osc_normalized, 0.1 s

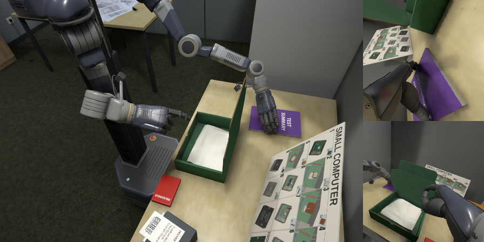R 378 -271 241, 22 44 -87, 96 8 28, 0, tips 33 78 94, 28 109 121, 6 40 64, -10 38 59, -22 37 54. L 686 68 4, 54 4 -84, -10 99 -2, 96, tips 13 36 108, 20 -128 109, 4 -127 112, -12 -127 109, -30 -122 88. Base. Camera 647 -709 786, -32 61 -73, 92 38 -9

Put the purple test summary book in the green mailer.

[0.003, -0.001, -0.001, 0.000, 0.000, 0.000, 1.00, 0.000, 0.000, 0.000, 0.000, 0.000, 0.000, 0.000, 0.000, 0.000, 0.000, 0.000, 0.000, 0.000, 0.000, 0.000, -0.067, 0.041, 0.000, 0.000, 0.000, 0.000, -0.99, -0.004, 0.012, -0.016, -0.002, 0.014, 0.007, 0.000, -0.018, -0.018, 0.000, 0.022, 0.016, 0.008, 0.012, 0.013, 0.000, 0.000, 0.000]
